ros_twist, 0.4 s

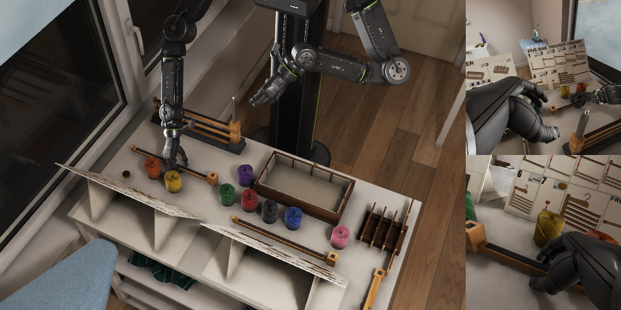R 581 -160 14, 7 47 -88, 100 -3 7, 28, tips 13 19 105, 20 60 106, 5 59 105, -8 34 55, -18 33 50. L 403 54 310, 1 -57 -82, -100 -1 -1, 42, tips 13 -12 105, 20 -67 105, 5 -67 105, -9 -34 55, -18 -32 50. Base. Camera 1419 540 1463, -53 -31 -79, -46 89 -4

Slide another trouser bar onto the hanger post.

right_twist: {linear: {x: 0.000, y: 0.000, z: 0.000}, angular: {x: 0.00, y: 0.00, z: 0.00}}
right_gripper: {position: 0.016}
right_thumb: {thumb_x: 0.000, thumb_y: 0.015, thumb_z: 0.000}
right_index: {index_x: 0.000, index_y: -0.021, index_z: 0.000}
right_middle: {middle_x: 0.000, middle_y: -0.013, middle_z: -0.001}
right_ring: {ring_x: 0.000, ring_y: 0.000, ring_z: 0.000}
right_little: {little_x: 0.000, little_y: 0.000, little_z: 0.000}
left_twist: {linear: {x: 0.000, y: 0.000, z: 0.000}, angular: {x: 0.00, y: 0.00, z: 0.00}}
left_gripper: {position: 0.043}
left_thumb: {thumb_x: 0.000, thumb_y: 0.000, thumb_z: 0.000}
left_index: {index_x: 0.000, index_y: 0.000, index_z: 0.000}
left_middle: {middle_x: 0.000, middle_y: 0.000, middle_z: 0.000}
left_ring: {ring_x: 0.000, ring_y: 0.000, ring_z: 0.000}
left_little: {little_x: 0.000, little_y: 0.000, little_z: 0.000}
cmd_vel: {linear: {x: 0.000, y: 0.000}, angular: {z: 0.000}}
